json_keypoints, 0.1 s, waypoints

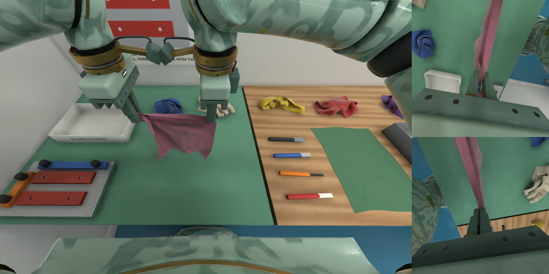R 400 -13 1047, 0 1 -100, 100 1 0, 2. L 401 169 1050, 0 0 -100, -100 1 0, 10. Base. Head 0 55. Camera 168 0 1291, 57 0 -82, 0 -100 0
{"right": {"points": [400.8, -14.3, 1167.2, 389.2, -13.1, 1047.3, 411.4, -12.9, 1047.2]}, "left": {"points": [401.4, 168.6, 1169.6, 386.6, 168.9, 1049.6, 416.4, 168.6, 1049.6]}, "base": [0.0, 0.0, 0.000], "head": [-0.001, 0.960]}

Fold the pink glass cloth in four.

{"right": {"points": [371.2, -14.6, 1152.9, 358.2, -12.8, 1033.0, 382.8, -13.0, 1032.8]}, "left": {"points": [371.0, 168.8, 1155.6, 357.7, 169.0, 1035.6, 384.8, 168.8, 1035.6]}, "base": [0.0, 0.2, 0.000], "head": [-0.004, 0.961]}
